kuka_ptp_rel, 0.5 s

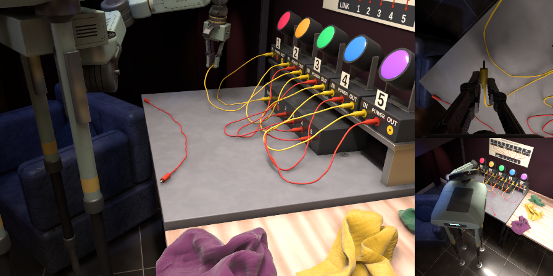R joints -54 108 78 100 -103 -104 -68, 714 45 152, 1 14 -99, 35 -93 -13, 12. Torso joints 618. Base. Camera -224 -979 516, 60 67 -44, 75 -66 0

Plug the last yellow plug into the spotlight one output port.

PTP_REL {A1 20.19, A2 0.51, A3 5.22, A4 -21.77, A5 10.66, A6 2.52, A7 43.50}
GRIP(0.3)
